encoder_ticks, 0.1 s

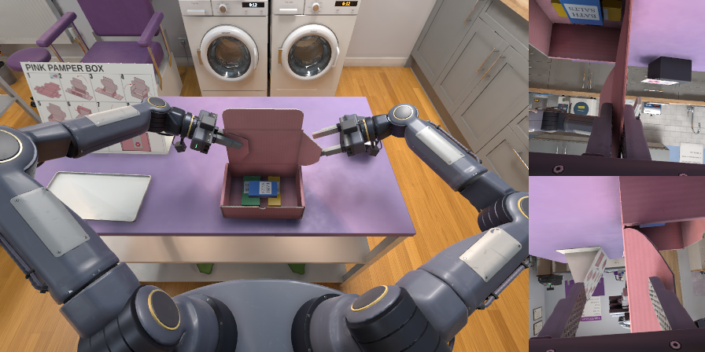R joints 56 71 78 82 -24 66 101, 534 -158 157, 3 91 -42, -100 3 0, 61. L joints 33 49 42 87 17 58 76, 521 74 177, -3 -90 -42, 100 -4 0, 8. Torso joints 490. Base. Head 0 55. Camera 45 -1 693, 57 0 -82, 0 -100 0
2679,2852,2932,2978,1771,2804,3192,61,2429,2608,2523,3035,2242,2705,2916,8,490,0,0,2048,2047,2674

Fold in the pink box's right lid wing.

2694,2839,2943,3066,1762,2743,3232,62,2429,2607,2523,3041,2246,2695,2919,0,490,0,0,2048,2049,2672
